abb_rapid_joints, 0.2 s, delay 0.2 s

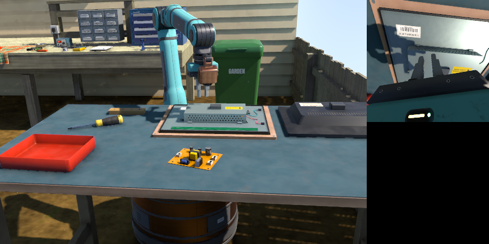R joints -24 -23 122 -1 81 7, 390 144 943, 0 -1 -100, -30 95 -1, 19. Base. Camera 1706 240 1296, -93 -12 -33, -12 99 -4
MoveAbsJ [-24.0,-22.9,121.6,-0.6,81.4,6.8], vmax, fine, tool0;
g_MoveTo 18.6;
Set_base [0.0,0.0,0.0];

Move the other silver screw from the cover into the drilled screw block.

MoveAbsJ [-36.7,-16.3,116.6,-0.1,79.5,-25.2], vmax, fine, tool0;
Set_base [-0.2,0.0,0.0];
